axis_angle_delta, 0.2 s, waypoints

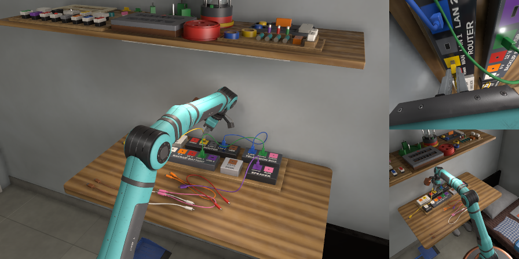R 891 176 86, -11 40 -91, -96 -26 0, 11. Base. Camera -248 -594 864, 71 52 -48, 59 -81 1

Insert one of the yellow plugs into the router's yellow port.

position: 0.1 -0.3 -1.0; rotation: 0.96 0.27 0.00 7.1; gripper: 0.1
base: 0.0 0.0 0.0
